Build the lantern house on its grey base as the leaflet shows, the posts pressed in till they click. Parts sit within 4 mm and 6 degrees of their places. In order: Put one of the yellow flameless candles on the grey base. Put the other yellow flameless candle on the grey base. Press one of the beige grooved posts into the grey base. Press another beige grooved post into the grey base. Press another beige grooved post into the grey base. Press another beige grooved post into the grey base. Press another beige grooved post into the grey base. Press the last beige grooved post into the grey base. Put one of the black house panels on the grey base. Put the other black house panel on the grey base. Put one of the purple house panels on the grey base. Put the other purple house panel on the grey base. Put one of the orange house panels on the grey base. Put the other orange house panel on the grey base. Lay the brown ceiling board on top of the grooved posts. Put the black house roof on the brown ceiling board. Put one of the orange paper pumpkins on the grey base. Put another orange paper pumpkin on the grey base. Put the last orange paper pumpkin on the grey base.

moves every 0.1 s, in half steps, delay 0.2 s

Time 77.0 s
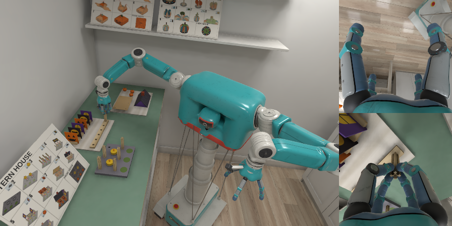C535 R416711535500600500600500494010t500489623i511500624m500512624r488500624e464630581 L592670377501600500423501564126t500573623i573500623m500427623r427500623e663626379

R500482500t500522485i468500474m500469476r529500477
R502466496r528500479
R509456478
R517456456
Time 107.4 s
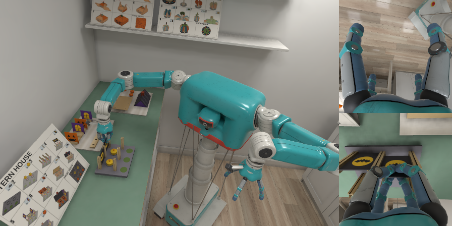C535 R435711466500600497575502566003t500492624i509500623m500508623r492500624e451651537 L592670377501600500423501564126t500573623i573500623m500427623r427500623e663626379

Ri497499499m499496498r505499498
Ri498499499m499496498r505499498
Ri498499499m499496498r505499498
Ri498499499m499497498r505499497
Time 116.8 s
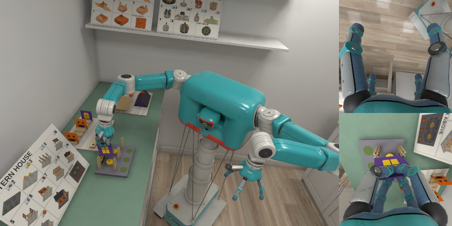C535 R441688436488599497434494575001t500493622i507500623m500507623r493500622e457641509 L592670377501600500423501564126t500573623i573500623m500427623r427500623e663626379

R500514502502500502500i480499486m501482488r517499489
R500512504i480499486m502482488r517499489
R502508502500500504500i480499486m502482488r517499489
R504506500500500506500i480499486m502482488r517499489
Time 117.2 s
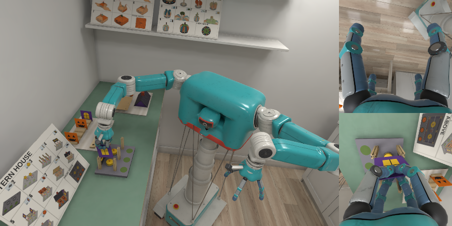C535 R440691435487599499433492574001t500493622i507500623m500507623r493500622e457643508 L592670377501600500423501564126t500573623i573500623m500427623r427500623e663626379

R504504502500500506500i480499486m502482488r517499489
R504502502500500506500i480499486m502482488r517499489
R504500502500500506500i480499486m502482488r517499489
R504502502500500506500i480499486m502482488r517499489
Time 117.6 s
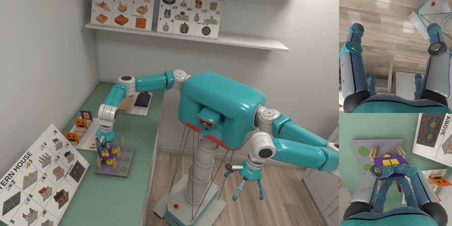C535 R441693435483599499433489574001t500493622i507500623m500507623r493500622e457643508 L592670377501600500423501564126t500573623i573500623m500427623r427500623e663626379

R504504502500500506500i480499486m502482488r517498489
R506506502500500506500t501512492i480498486m502482488r517498489
R508506500500500506500i480498486m502482488r517498489
R508506500500500506500t501512492i480498486m502482488r517498489
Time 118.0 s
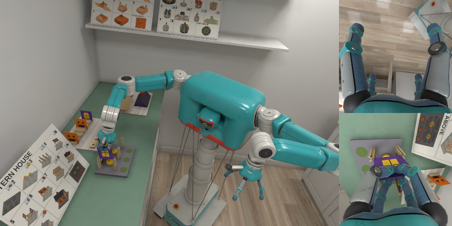C535 R442694435479598500434486574001t500493622i507500623m500507623r493500622e457644508 L592670377501600500423501564126t500573623i573500623m500427623r427500623e663626379

R506506502500500506500i480498486m502482488r517498489
R504502502i480498486m502482488r517498489
R502498502500500502500i480498486m502482488r517498489
Ri480498486m502482488r517498489
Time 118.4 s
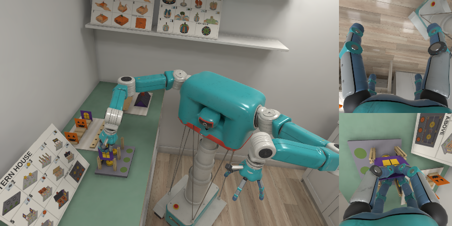C535 R443696435475597500435483574001t500493622i507500623m500507623r493500622e457644508 L592670377501600500423501564126t500573623i573500623m500427623r427500623e663626379

Ri480498486m502482488r517498489
R502500502t501510494i482498489m502485490r515498491
R502514502t501508496i486498492m502489494r510498495
R502532502500500502500t501506497i489498494m502492495r507498496
R502542500t500505498i491498495m502494497r505498498
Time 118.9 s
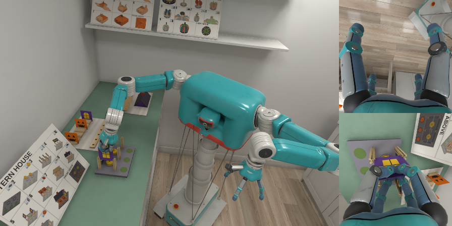C535 R443696435475597500435483574001t500493622i507500623m500508623r492500622e457645508 L592670377501600500423501564126t500573623i573500623m500427623r427500623e663626379

R502546500t500504498i492499496m502495498r504498498
R502548502t500503498i493499496m502496498r503499498
R500544502i494499497m502497498r503499499
R500536502t500502498i494499497m501497498r502499499
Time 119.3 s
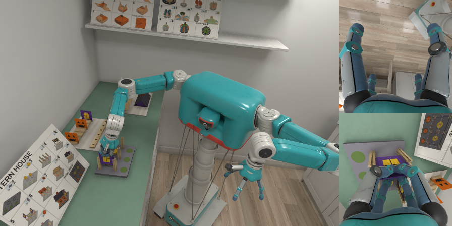C535 R443706435474597500435482574003t500492623i507500623m500509623r491500623e458650508 L592670377501600500423501564126t500573623i573500623m500427623r427500623e663626379

R500524502t500502499i495499497m501497499r502499499
R500512502i495499498m501498499r502499499
Ri495499498m501498499r502499499
Ri495499498m501498499r502499499
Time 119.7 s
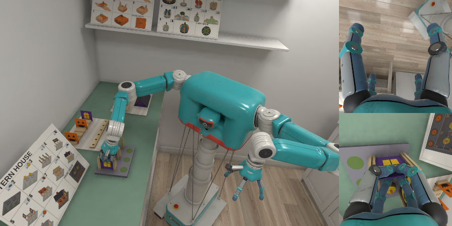C535 R443713435474597500435482574004t500492623i508500623m500509623r491500623e458653507 L592670377501600500423501564126t500573623i573500623m500427623r427500623e663626379

Ri495499498m501498499r502499499
Rt500501499i497499498m501498499r501499499
Rt500501500i499500500m500499500r501500500
Rt500499500i501500500m500501500r499500500
Rt500498500i502500500m500502500r498500500
Rt500496500i504500500m500504500r496500500
Rt500495500i505500500m500505500r495500500
R502498502t500489500i515500499m500512500r489500500
Ri512500499m500510500
